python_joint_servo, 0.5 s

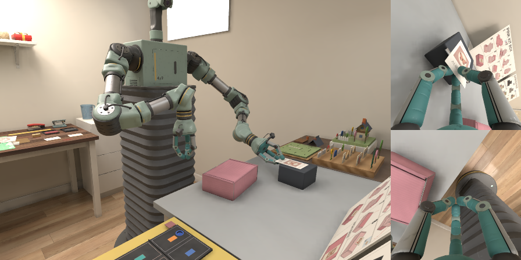R joints 45 32 -64 123 105 -134 -59, 379 -126 928, 3 2 -100, -100 -9 -4, 5, tips 0 -10 147, 9 5 147, -9 5 147. L joints 39 43 -82 92 -20 -56 -59, 604 239 875, 94 -6 -34, 34 -2 94, 8, tips 0 13 147, 11 -6 147, -9 -5 147. Torso joints 490. Base. Camera 1034 -722 1236, -69 69 -22, 70 71 1
right.servo_j([0.792, 0.563, -1.115, 2.142, 1.840, -2.341, -1.035])
right.gripper.move(0.005)
right.move_thumb(0.000, -0.010, 0.147)
right.move_index(0.009, 0.005, 0.147)
right.move_middle(-0.009, 0.005, 0.147)
left.servo_j([0.674, 0.746, -1.434, 1.608, -0.354, -0.981, -1.036])
left.gripper.move(0.008)
left.move_thumb(0.000, 0.013, 0.147)
left.move_index(0.011, -0.006, 0.147)
left.move_middle(-0.009, -0.005, 0.147)
torso.move(0.490)
base.move(0.000, 0.000, 0.000)

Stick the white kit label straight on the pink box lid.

right.servo_j([0.792, 0.562, -1.116, 2.142, 1.839, -2.342, -1.034])
right.move_thumb(0.000, -0.010, 0.146)
right.move_middle(-0.010, 0.005, 0.146)
left.gripper.move(0.000)
left.move_thumb(0.000, 0.002, 0.144)
left.move_index(0.000, 0.000, 0.142)
left.move_middle(0.002, 0.002, 0.142)
